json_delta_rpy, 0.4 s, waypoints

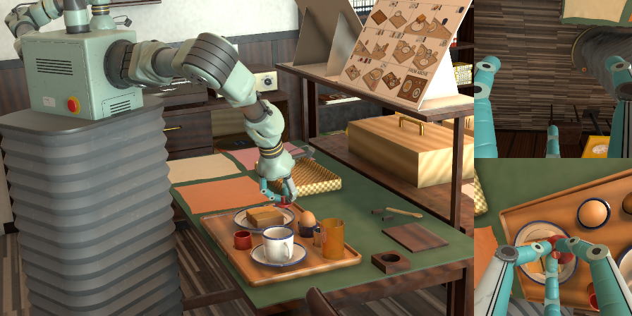R 208 -508 103, 39 7 -92, -90 -20 -39, 10, tips 0 -11 144, 13 5 145, -13 5 145. L 392 343 389, 0 0 -100, 0 -100 0, 142, tips 0 82 147, 71 -41 147, -71 -41 147. Base. Camera -1070 -1406 702, 74 60 -30, 62 -78 -6

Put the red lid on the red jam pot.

{"right": {"position": {"x": -100.0, "y": 26.9, "z": -0.2}, "rotation": {"roll": 0.1, "pitch": -0.1, "yaw": 15.1}, "grip": 0.00, "thumb": {"thumb_x": 0.0, "thumb_y": 0.1, "thumb_z": 0.0}, "index": {"index_x": -5.5, "index_y": -1.1, "index_z": -2.1}, "middle": {"middle_x": 5.5, "middle_y": -1.0, "middle_z": -2.1}}, "left": {"position": {"x": 0.0, "y": 0.1, "z": 0.0}}, "base": {"forward": 0.2, "left": 0.2, "turn_left": 0.0}}
